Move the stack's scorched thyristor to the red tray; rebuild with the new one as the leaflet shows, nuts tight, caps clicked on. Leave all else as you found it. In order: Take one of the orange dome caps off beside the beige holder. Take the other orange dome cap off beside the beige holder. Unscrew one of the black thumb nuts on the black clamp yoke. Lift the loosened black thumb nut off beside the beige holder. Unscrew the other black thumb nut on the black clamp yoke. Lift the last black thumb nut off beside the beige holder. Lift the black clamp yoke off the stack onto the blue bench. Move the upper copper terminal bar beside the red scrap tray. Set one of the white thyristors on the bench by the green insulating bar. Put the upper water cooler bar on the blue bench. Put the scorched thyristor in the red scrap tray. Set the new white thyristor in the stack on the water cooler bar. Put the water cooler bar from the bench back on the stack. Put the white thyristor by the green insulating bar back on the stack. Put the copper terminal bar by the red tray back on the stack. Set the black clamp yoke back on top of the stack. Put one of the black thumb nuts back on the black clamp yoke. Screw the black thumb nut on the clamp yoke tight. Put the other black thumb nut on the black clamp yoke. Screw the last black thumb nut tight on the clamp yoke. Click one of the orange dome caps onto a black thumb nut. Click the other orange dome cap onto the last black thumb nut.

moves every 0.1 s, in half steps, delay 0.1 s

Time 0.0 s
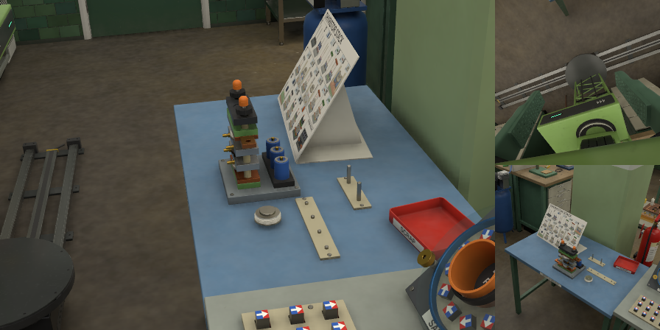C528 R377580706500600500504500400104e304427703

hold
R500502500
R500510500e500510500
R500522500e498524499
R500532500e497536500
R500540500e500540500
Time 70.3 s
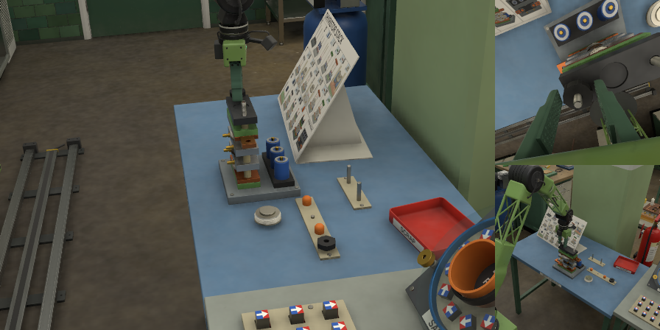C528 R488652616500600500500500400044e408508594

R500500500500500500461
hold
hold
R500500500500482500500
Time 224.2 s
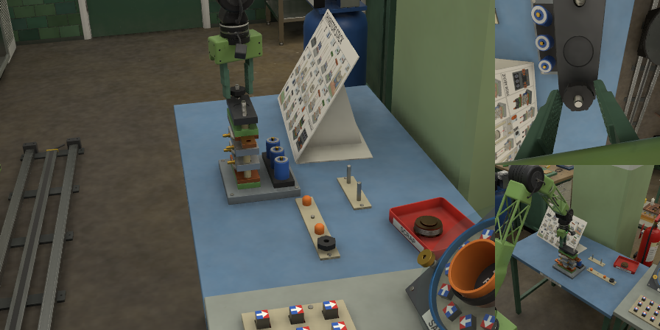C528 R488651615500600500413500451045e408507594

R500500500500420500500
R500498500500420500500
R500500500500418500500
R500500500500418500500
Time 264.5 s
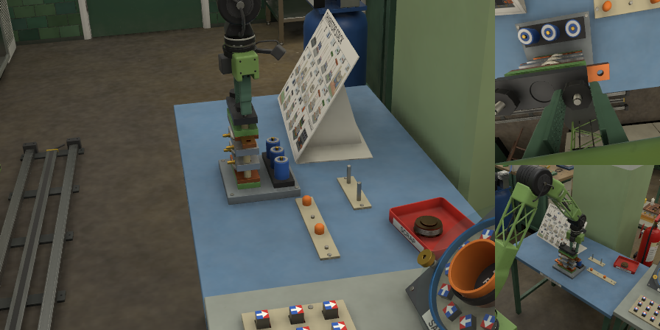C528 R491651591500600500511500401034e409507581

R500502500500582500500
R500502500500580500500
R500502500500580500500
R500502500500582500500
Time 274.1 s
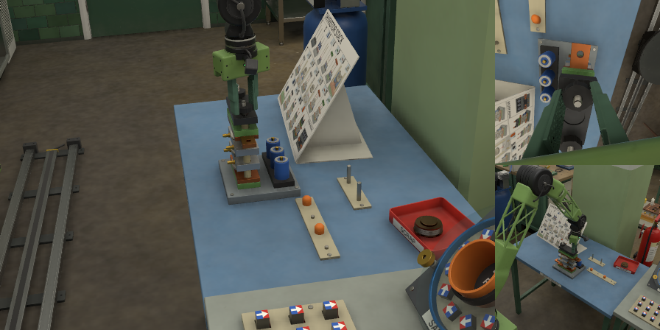C528 R492651591500600500407500463034e409507581

R499500502502582501500
R499500502500582500500
R499500502500582500500
R499500502500582500500
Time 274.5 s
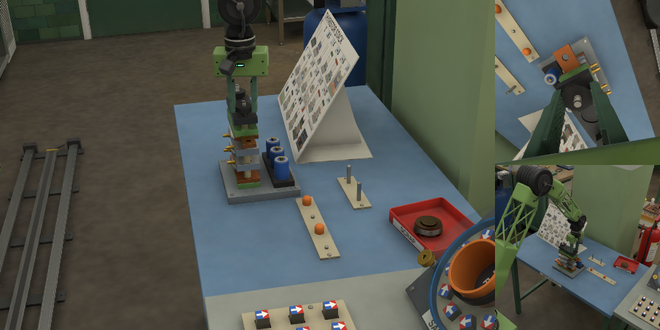C528 R491651591500600500403500524034e409507581

R499500502500580500500
R499500502500580500500
R500500503500582500500
R500500503500582500500
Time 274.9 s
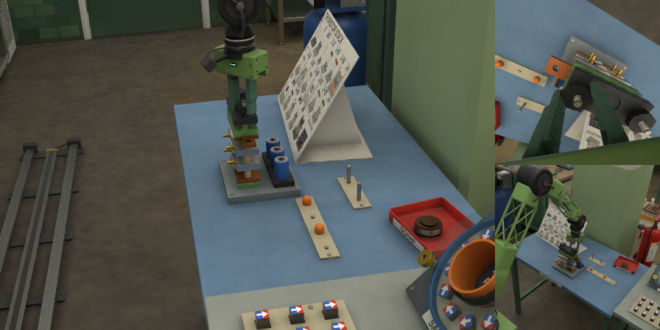C528 R491651591500600500428500570034e409507581

R500500503500572500500
R502500501500540500500
R500500500500512500500
hold
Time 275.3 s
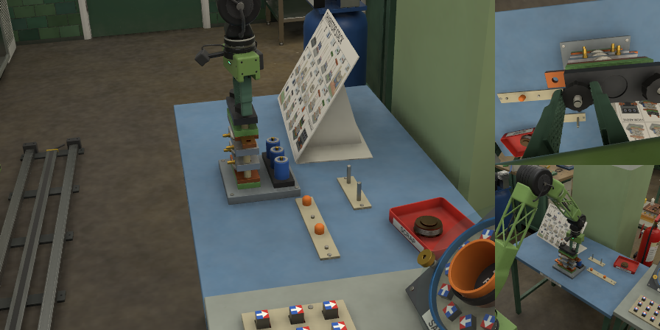C528 R491651591500600500469500595034e409507581

hold
R502500501500492500510
R502500501500480500500
R500500500500456500500
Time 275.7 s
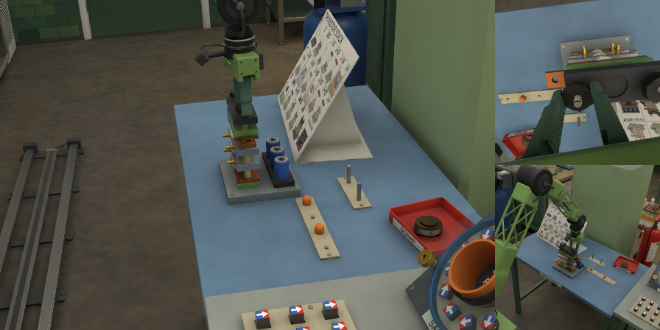C528 R491651591500600500468500595035e409507581

R500500500500432500500
R500500500500420500500
R500500500500418500500
R500500500500418500500
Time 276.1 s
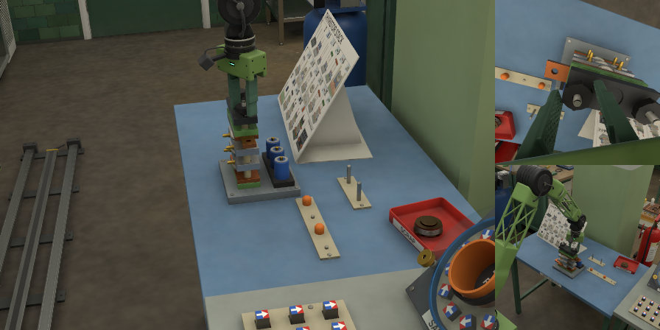C528 R491651591500600500430500571044e409507581

R500500500502418501500
R500500500502418501500
R500500500500420500500
R499500502500420500500
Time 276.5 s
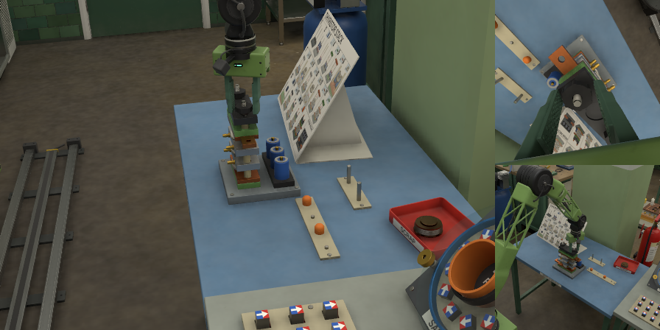C528 R491651591500600500401500517044e410507581

R500500500500418500500
R500500500500418500500
R500500500500420500500
R500500500500420500500
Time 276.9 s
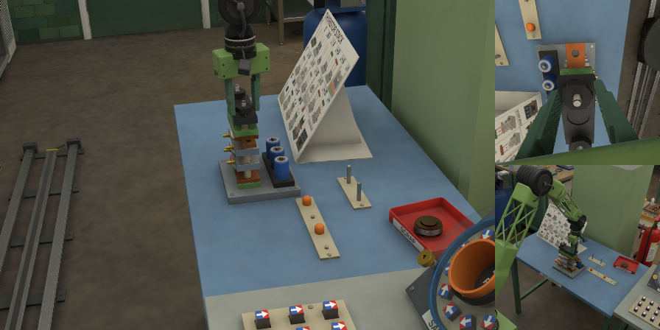C528 R491651591500600500413500450044e409507581

R500500500500418500500
R500500500500418500500
R500500500500418500500
R498500499500418500500
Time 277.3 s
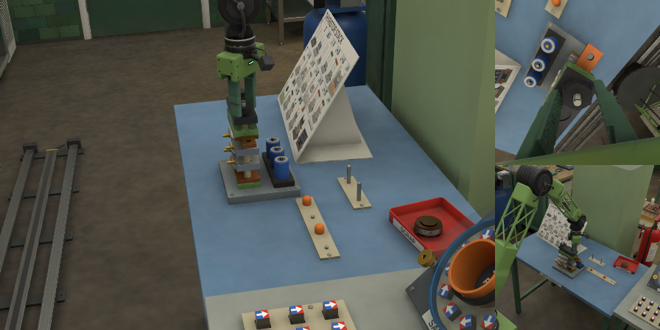C528 R491651591500600500451500413044e409507581

R500500500500420500500
R500500500500420500500
R500500500500418500500
R500500500500418500500
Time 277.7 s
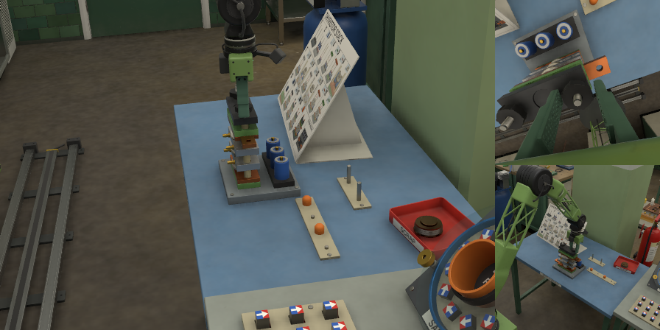C528 R491651591500600500518500402044e409507581

R500500500500420500500
R500500500500420500500
R500500500500418500500
R500500500500418500500
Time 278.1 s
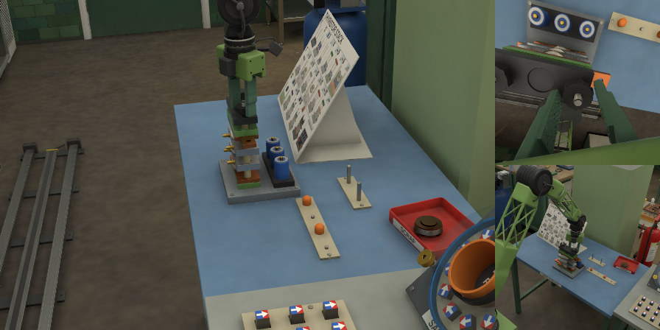C528 R491651591500600500566500425044e409507581

R500500500500418500500
R500500500500420500500
R500500500500420500500
R500500500500418500500
